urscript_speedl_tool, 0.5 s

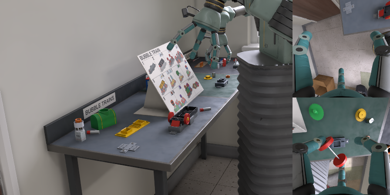R 346 431 2016, -8 98 18, 86 -3 51, 81, tips 0 -50 147, 38 22 147, -44 27 147. L 127 234 1185, -45 89 -12, 12 19 98, 142, tips 0 82 147, 71 -41 147, -71 -41 147. Base. Camera 566, -2 29 96, 100 7 0

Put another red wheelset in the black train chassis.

speedl(in_tool([-0.077, -0.222, -0.028, 0.12, -0.21, -1.30]), a=5) # right
rq_move(146) # right
set_thumb([0.000, 0.010, -0.002]) # right
set_index([-0.010, -0.006, -0.002]) # right
set_middle([0.011, -0.008, -0.003]) # right
speedl(in_tool([0.001, 0.000, 0.001, 0.00, 0.00, 0.00]), a=5) # left
rq_move(0) # left
set_thumb([0.000, 0.000, 0.000]) # left
set_index([0.000, 0.000, 0.000]) # left
set_middle([0.000, 0.000, 0.000]) # left
set_base([0.000, 0.000, 0.000])
